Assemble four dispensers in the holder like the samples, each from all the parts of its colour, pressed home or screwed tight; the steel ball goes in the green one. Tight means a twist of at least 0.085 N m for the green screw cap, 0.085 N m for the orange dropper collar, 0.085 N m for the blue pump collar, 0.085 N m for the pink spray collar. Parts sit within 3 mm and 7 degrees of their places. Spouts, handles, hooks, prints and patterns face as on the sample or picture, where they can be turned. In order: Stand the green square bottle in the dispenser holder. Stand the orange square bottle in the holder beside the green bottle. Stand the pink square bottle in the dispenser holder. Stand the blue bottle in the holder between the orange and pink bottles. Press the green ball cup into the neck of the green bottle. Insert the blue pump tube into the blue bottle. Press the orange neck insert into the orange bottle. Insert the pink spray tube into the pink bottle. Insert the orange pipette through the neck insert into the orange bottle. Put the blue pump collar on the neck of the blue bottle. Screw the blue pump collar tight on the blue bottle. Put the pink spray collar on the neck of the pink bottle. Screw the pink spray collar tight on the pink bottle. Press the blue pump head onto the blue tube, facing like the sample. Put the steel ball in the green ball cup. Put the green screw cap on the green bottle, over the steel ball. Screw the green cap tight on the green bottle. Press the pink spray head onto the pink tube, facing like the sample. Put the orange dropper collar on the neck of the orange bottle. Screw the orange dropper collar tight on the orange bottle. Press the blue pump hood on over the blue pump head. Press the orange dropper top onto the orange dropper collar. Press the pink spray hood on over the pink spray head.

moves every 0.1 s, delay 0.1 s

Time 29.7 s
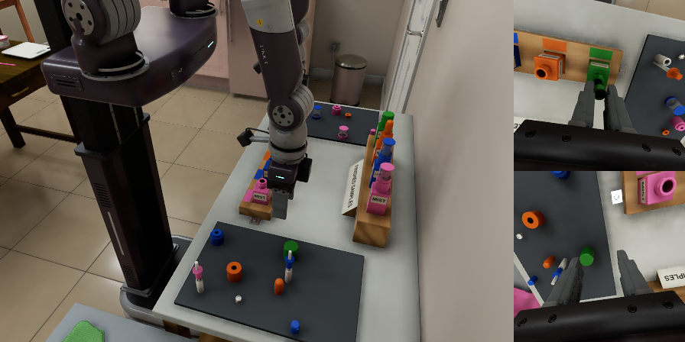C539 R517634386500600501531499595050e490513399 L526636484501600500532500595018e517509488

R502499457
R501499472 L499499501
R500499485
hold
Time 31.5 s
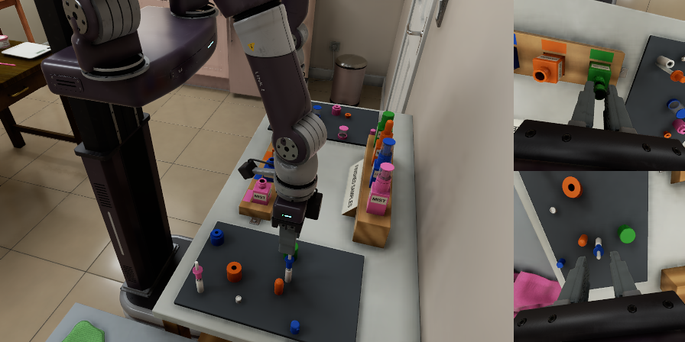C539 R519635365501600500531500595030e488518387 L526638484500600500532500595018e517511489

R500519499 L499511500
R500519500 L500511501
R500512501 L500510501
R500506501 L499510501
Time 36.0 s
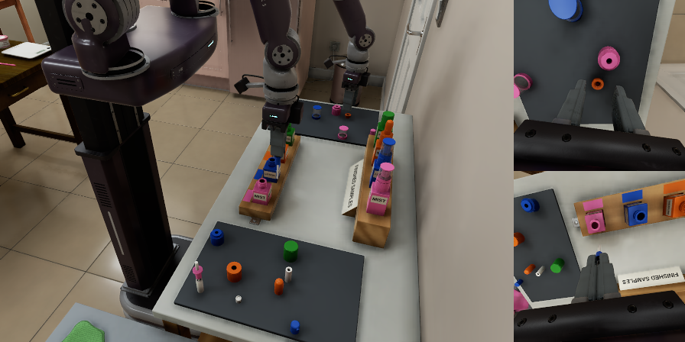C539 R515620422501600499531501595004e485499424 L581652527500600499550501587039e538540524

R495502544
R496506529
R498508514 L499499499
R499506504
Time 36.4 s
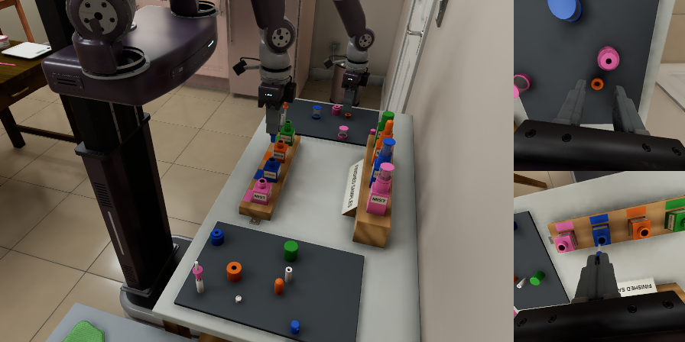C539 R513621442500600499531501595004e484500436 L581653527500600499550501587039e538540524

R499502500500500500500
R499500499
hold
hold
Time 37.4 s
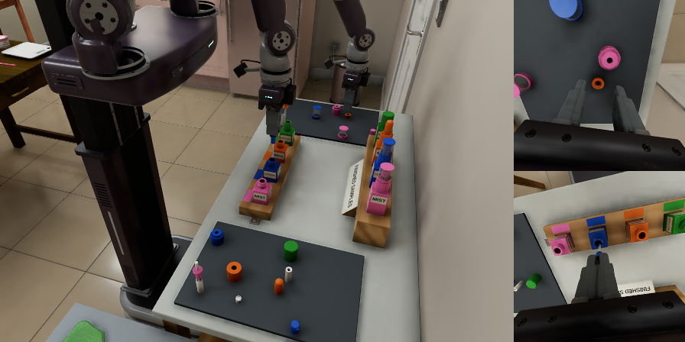C539 R514622442500600500531500595004e485501437 L581652527500600499550501587039e538540524

L499499499
R499500499 L499500499
R500504498501500501500 L498507498
R500510496 L498514498
R500517497501500501500 L499515498
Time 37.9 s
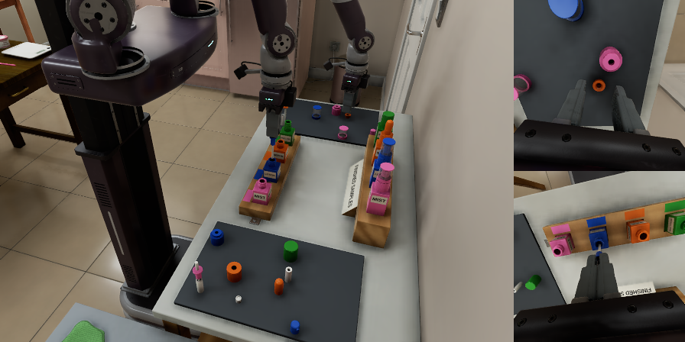C539 R514624442499600500531500595004e486502436 L581655526500600499550501587039e538541523

R499522499 L499512499
R499522500 L499506499
R498520500
R498518499
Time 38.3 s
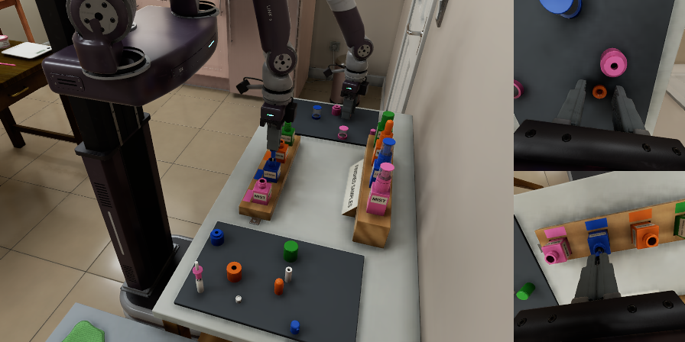C539 R514634442498600501531500595004e491509436 L581660526500600499550501587039e539547523

R499516499 L498499500
R499513499
R499512499
R499511499
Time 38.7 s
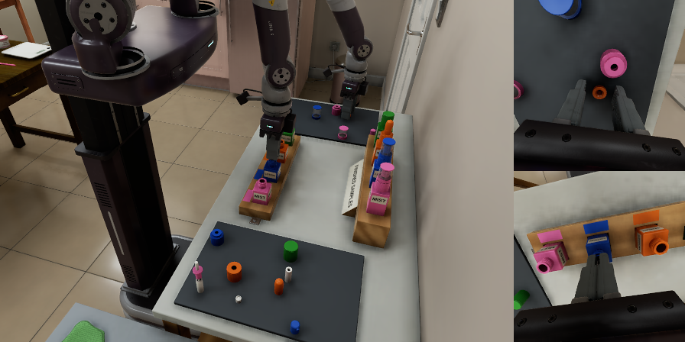C539 R514640442498600501531500595004e494516437 L581660526500600499550500587039e539547523

R499514499
R500514499
R500510499
R500506499
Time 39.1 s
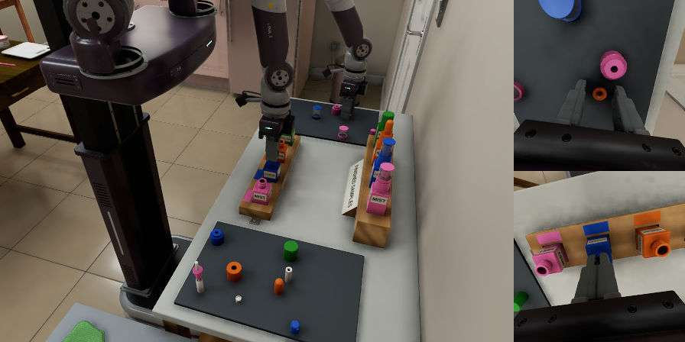C539 R514641442499600501531500595005e495517437 L580660526500600499550500587039e539547523

R500501499
R499497499
R499494499
hold
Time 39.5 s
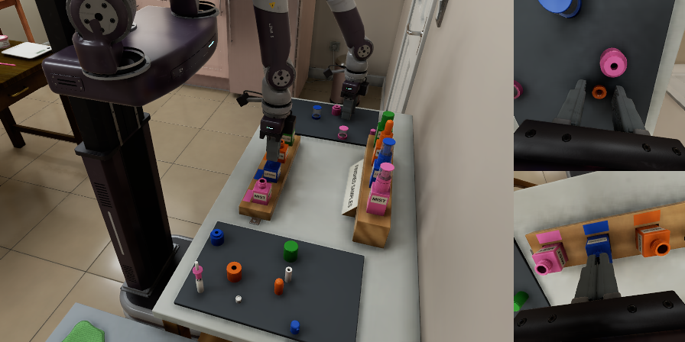C539 R514641442498600501531500595005e495517437 L581660526500600499550501587039e539547523

hold
hold
hold
R499502499 L499499499
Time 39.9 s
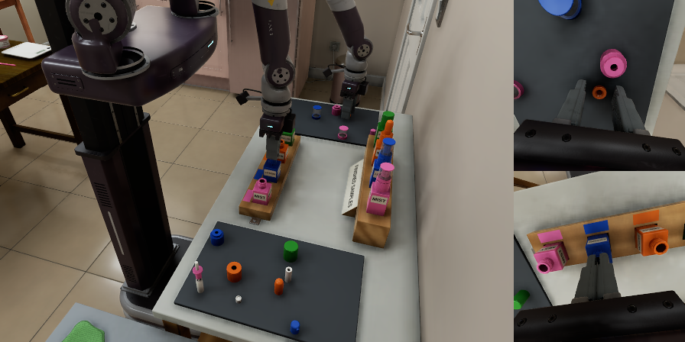C539 R514640442498600501531500595005e494516437 L581660526500600499550501587039e539547523

R499505499
R499504499
hold
hold
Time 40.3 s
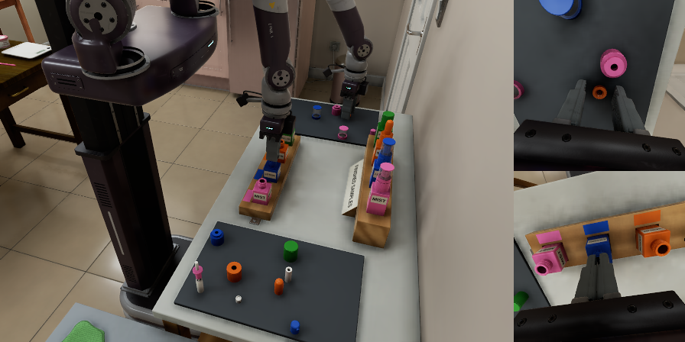C539 R514641442498600501531500595004e495517437 L581660526500600499550501587039e539546523

R499501499500500500527 L499499499500500500471
hold
hold
hold
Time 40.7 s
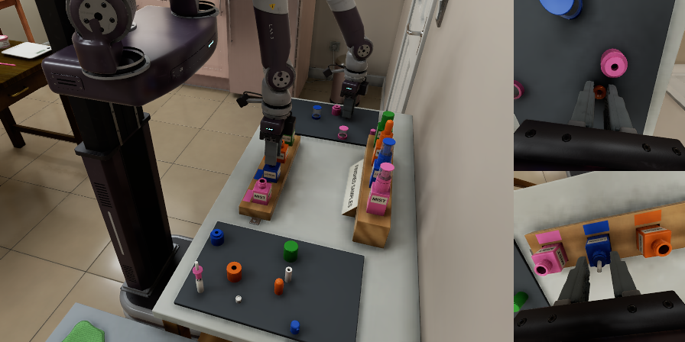C539 R514642441498600501531500595031e495517437 L581660526500600499550501587018e539547523

R498495500
R498488500
R498479498
R497470495
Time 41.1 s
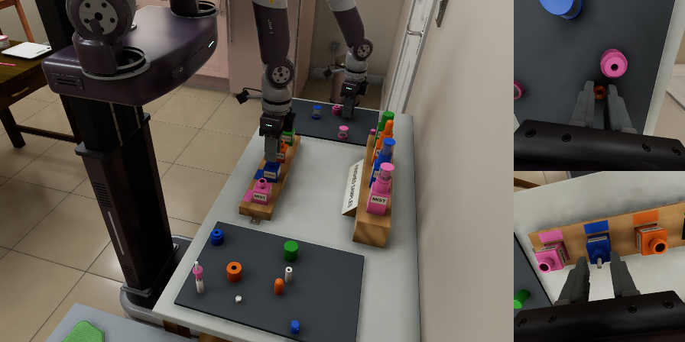C539 R514638442498600501531500595031e494515437 L581660526500600499550501587018e539547523

R491473483 L498495499
R482486464 L497488498
R477497451499500499500 L493478493
R474502446 L486467485
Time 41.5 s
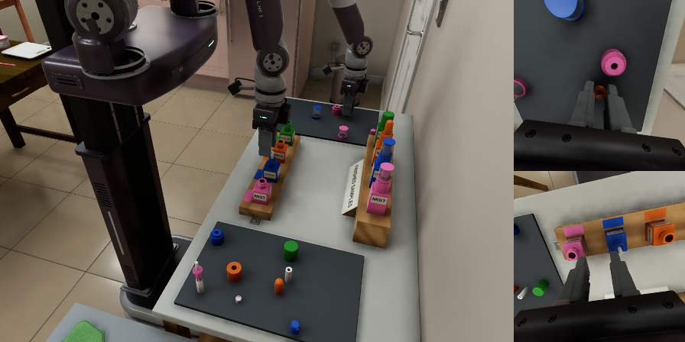C539 R509629431499600501531499595031e488506431 L580656526500600499550501587018e538544523

R473503445 L477466475
R473503446 L468475466
R472503445 L462483461
R473503445 L460488459
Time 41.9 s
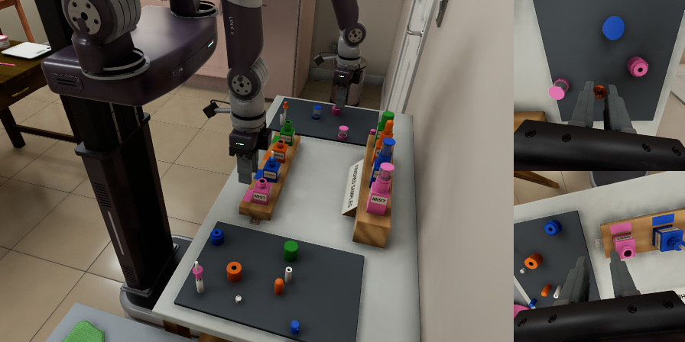C539 R498631407500600501531500595031e485505413 L569644514501600500550500587018e535528517

R474503445500499500500 L459490458
R474503446 L459491458
R475503445 L459491457
R475503446499500499500 L459491458
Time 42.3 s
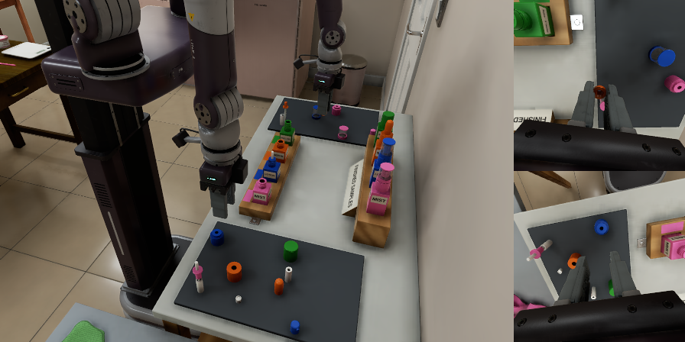C539 R486632383499600501530499595031e478506392 L551640496501600500550500587018e528518504

R476502450 L458491458
R479502459 L459491459
R485501471 L460492460
R491501484 L461492459
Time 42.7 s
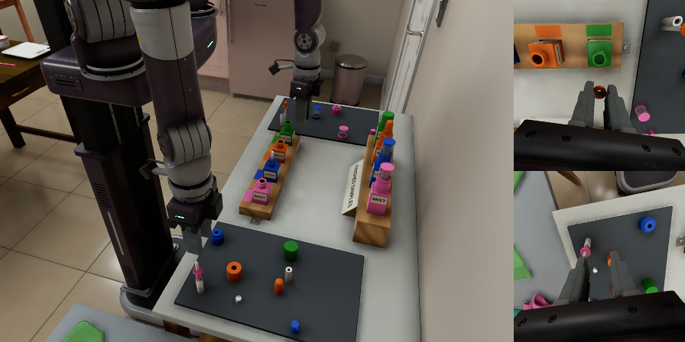C539 R476634363501600501530499595031e467508378 L533636478501600500550500587018e519512489

R496500492 L464495463
L472502473
L482507483
L492508492
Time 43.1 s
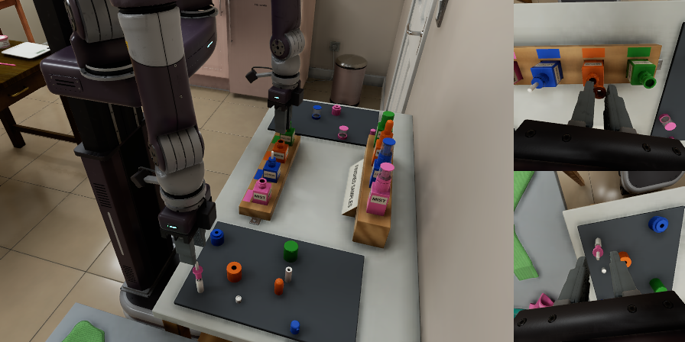C539 R475634359500600500530500595031e464509375 L519635464500600500550500587018e508510476

L498505498
hold
hold
hold
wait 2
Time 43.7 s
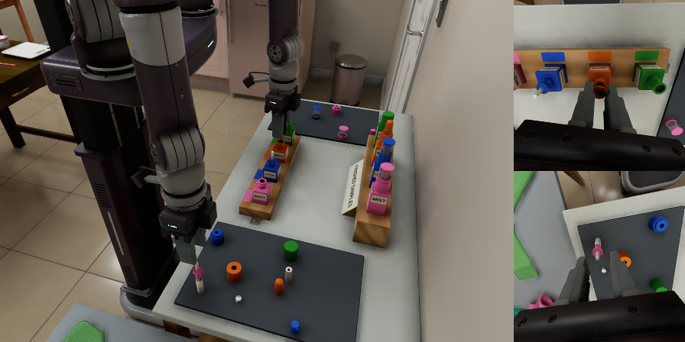C539 R475634359500600500530500595031e464509375 L518637462500600499550500587018e508512473

R500499503 L499500503
hold
L500500502
hold
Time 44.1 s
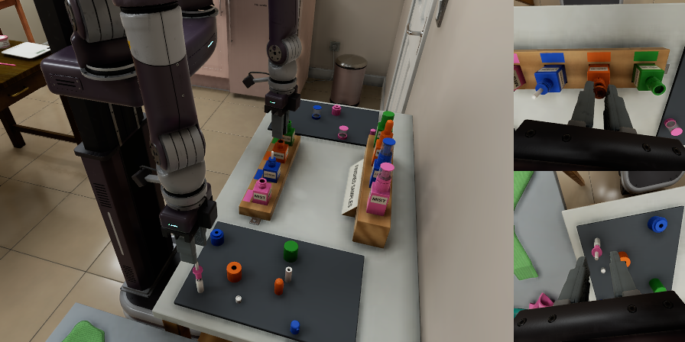C539 R475634360500600500530500595031e465509376 L518638463500600499550500587018e508512473

hold
R500504499 L500503500
R501509497 L501508499
R501516497 L501511499
R500520499 L500511500
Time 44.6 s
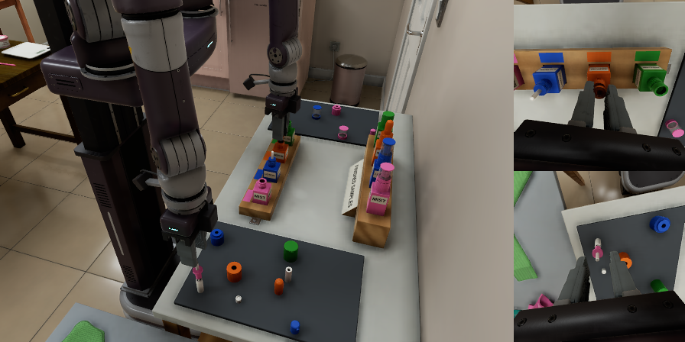C539 R475636359500600500530500595031e465511374 L519640463500600500550500587018e509514473

R499516500 L500510501
R499510501 L500510501
L500511501500500500500
L499508501
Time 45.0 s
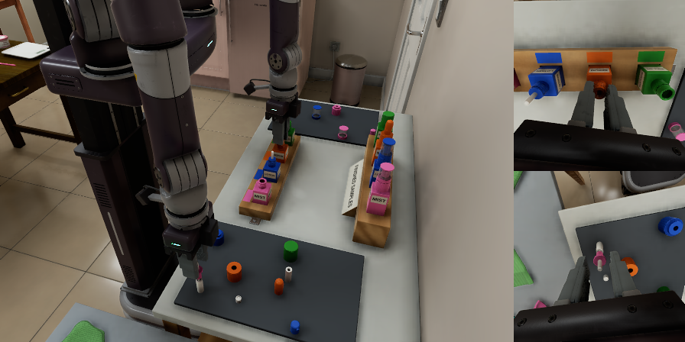C539 R475643358500600500530500595031e467518372 L519642462500600499550500587019e510517472

L499504501
L499499501
R500499501 L499495501
L499493501
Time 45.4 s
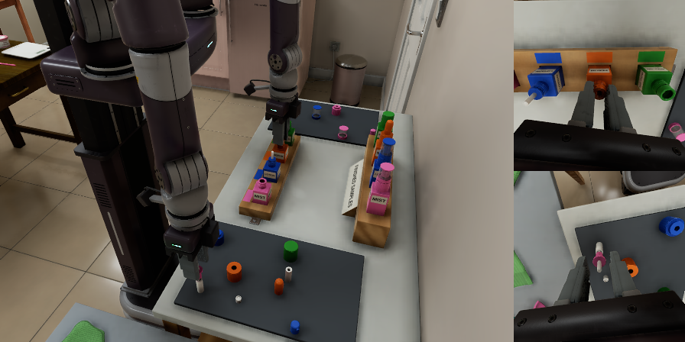C539 R475644358500600500530500595031e467518372 L519642462500600500550500587018e509516472

L499494501
hold
hold
hold
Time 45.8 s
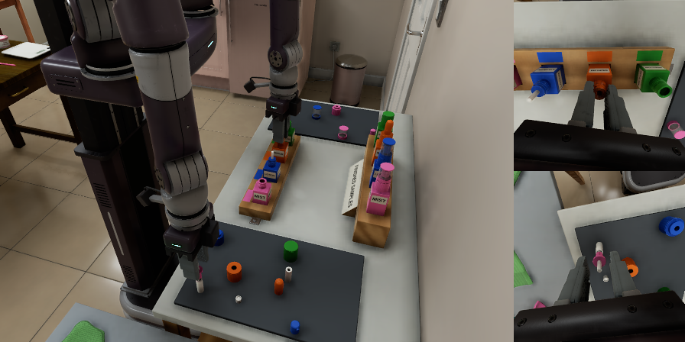C539 R475644358500600500530500595031e467518372 L519641462500600500550500587018e509515472

L499503501
L499507501
hold
hold
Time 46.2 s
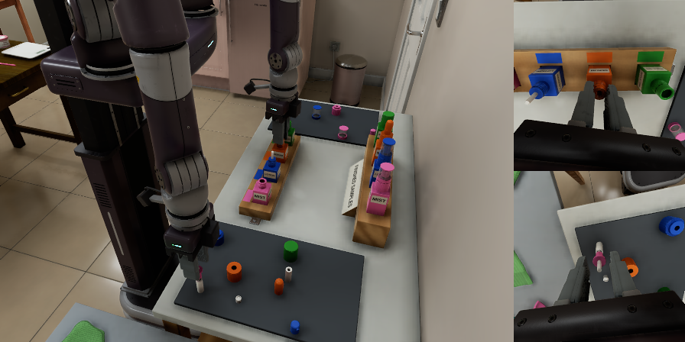C539 R475644358500600500530500595031e467518372 L519642462500600500550500587018e509516472

R499499501500500500469 L499500501500500500513
hold
hold
L500500501
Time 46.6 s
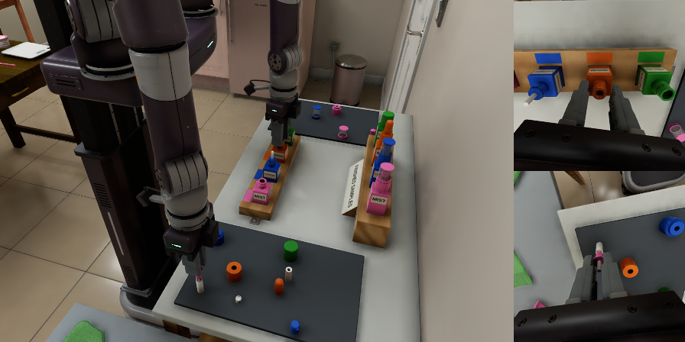C539 R475644358500600500530500595005e466518372 L519643462500600500550500587031e509516472

L500498501
L499492501
L499486503
L501481514500499500500
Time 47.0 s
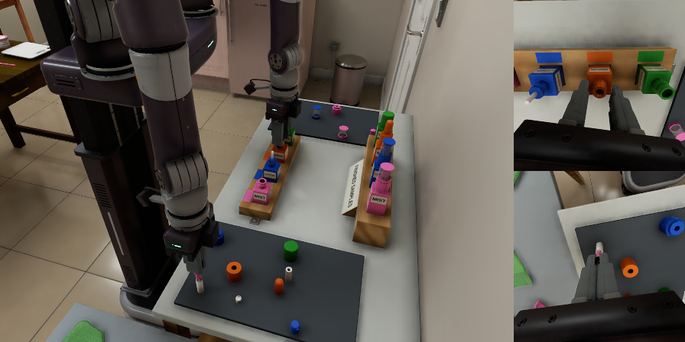C539 R475644358500600500530500595004e466518372 L519641462500600500550500587031e509515472

R500498501 L502480528
R500492501 L504488543500498500500
R500485501 L506497554500497500500
R499480502 L506501558500497500500
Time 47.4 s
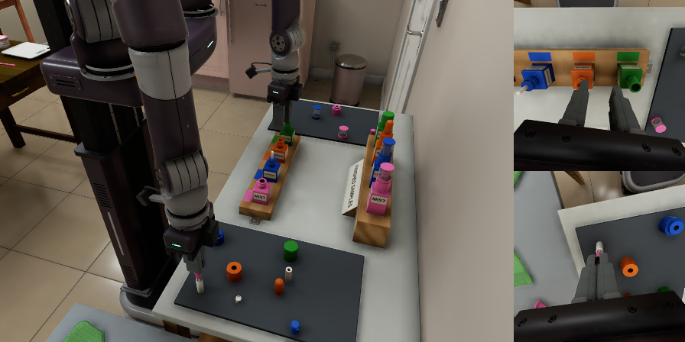C539 R475643358500600500530500595004e466517372 L520634473500600500548500588031e511508481

R499476502 L505502558500498500500
R501473504 L505501557500498500500
R503473509 L506500555500497500500
R510479524 L506500547
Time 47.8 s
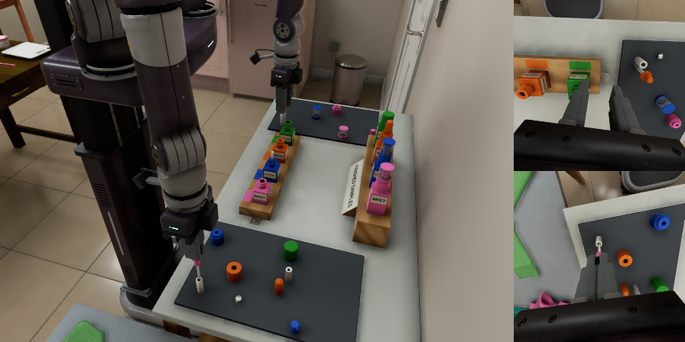C539 R476632359500600500530500595004e464508376 L523635498500600499545501589031e519508500

R518485540e512485531 L505500537501498500500
R523489549 L504499523
R524491551 L503498512
R523491551 L502498505
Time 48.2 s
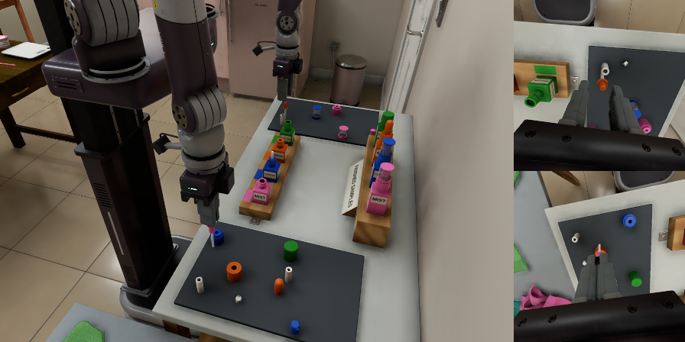C539 R483625374500600499530501595004e469501389 L525636513500600499542501591031e520508514

R523492551
R524492552
R524492552
R524492551
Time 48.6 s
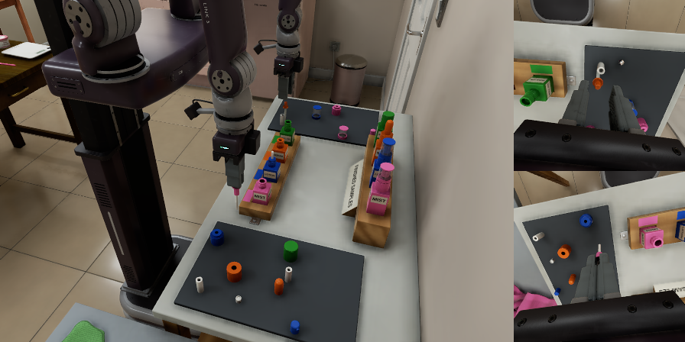C539 R494621397500600499530501595004e477497405 L525635514500600500542500591031e519508515

R523493550
R519500541
R514506530
R508507516
